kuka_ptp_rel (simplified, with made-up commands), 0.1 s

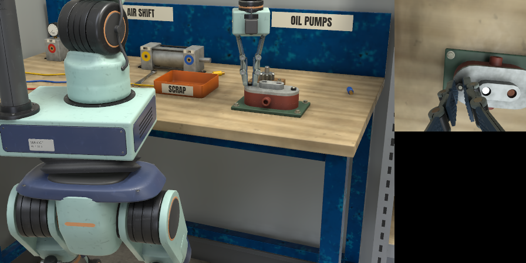R joints 20 30 -24 107 17 46 122, 398 -297 78, 1 0 -100, 8 -100 0, 12. Torso joints 357. Camera -1048 -367 487, 92 14 -36, 14 -99 -2

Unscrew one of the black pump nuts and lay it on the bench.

PTP_REL {A1 2.12, A2 -0.30, A3 2.72, A4 -0.10, A5 -1.94, A6 -0.10, A7 -10.80}
GRIP(0.0)
